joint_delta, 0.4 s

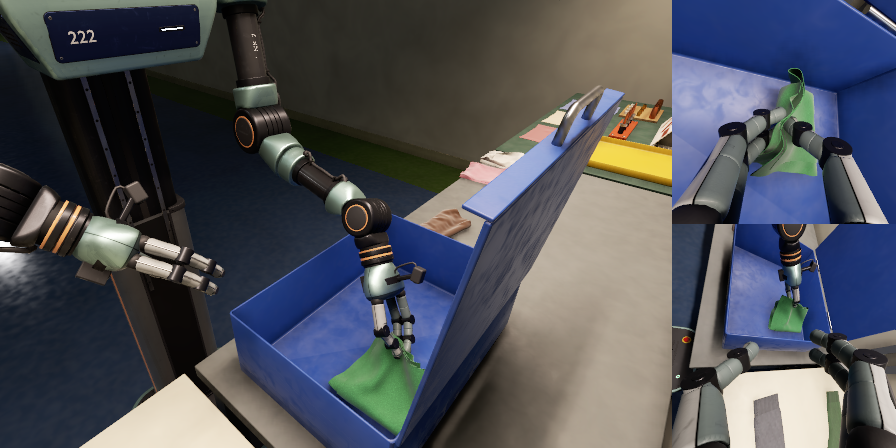R joints -17 9 127 49 -77 -4, 406 -107 1112, 40 67 -63, 85 0 53, 56, tips 0 -37 146, 12 36 147, -12 36 147. L joints 7 -4 71 19 -44 88, 581 136 909, 58 -28 -76, 3 -93 37, 0, tips 0 7 147, 12 -6 148, -12 -7 148. Torso joints 944. Base. Camera 820 -279 1458, -58 62 -54, 73 68 0

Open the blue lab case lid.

R500500500500500500501t500500500i500500500m500500500 L506520468553522472500t500482491i500516492m500514494 B500500500
